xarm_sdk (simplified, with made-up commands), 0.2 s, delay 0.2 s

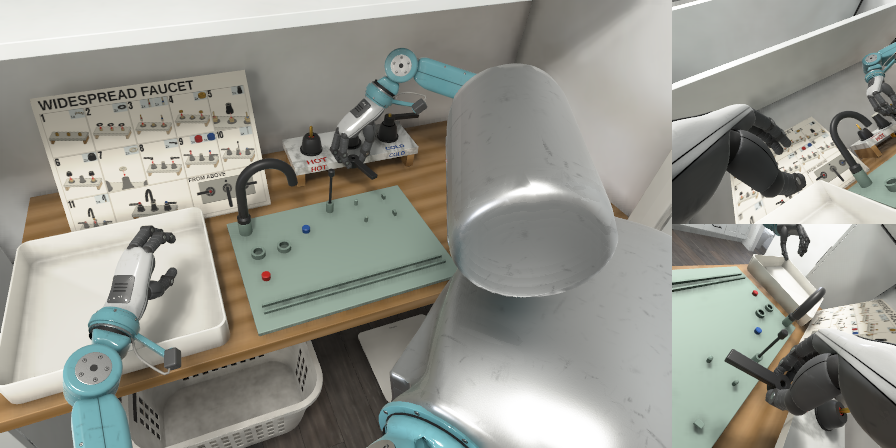R 518 -344 112, 0 0 -100, 51 86 0, 18, tips 16 30 124, 22 62 125, 4 63 126. L 588 109 148, 35 -78 -52, -37 39 -84, 40, tips 15 -19 124, 21 -75 125, 4 -74 125. Base. Camera 81 375 709, 40 -60 -69, -82 -57 2
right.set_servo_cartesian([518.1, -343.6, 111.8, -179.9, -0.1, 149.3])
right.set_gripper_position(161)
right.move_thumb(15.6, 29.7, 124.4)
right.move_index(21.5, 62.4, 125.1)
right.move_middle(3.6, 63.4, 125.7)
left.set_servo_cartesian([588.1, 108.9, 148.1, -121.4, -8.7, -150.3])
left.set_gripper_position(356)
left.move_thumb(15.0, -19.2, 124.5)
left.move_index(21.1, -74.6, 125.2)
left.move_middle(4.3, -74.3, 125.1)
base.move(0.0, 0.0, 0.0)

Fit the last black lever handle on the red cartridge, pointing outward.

right.set_servo_cartesian([541.1, -353.4, 121.6, -179.9, -0.2, 131.4])
right.set_gripper_position(29)
right.move_thumb(16.7, 47.7, 119.3)
right.move_index(20.7, 52.2, 121.9)
right.move_middle(4.3, 55.3, 122.6)
left.set_servo_cartesian([587.9, 108.8, 148.0, -121.4, -8.7, -150.3])
left.set_gripper_position(358)
left.move_thumb(14.5, -18.7, 124.2)
left.move_index(21.1, -74.7, 125.2)
left.move_middle(4.3, -74.7, 125.1)
base.move(-0.1, 0.0, 0.0)
